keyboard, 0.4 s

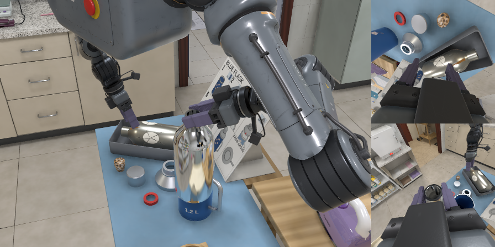R 12 562 803, -84 46 28, 33 1 95, 42. L -195 847 1183, 35 93 -10, -41 25 87, 68. Base. Camera 1030, 0 59 81, 100 1 0

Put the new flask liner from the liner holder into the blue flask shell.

R> d3 r10 w80 q7 x14 L> d25 f9 s70 i1 q13 j6
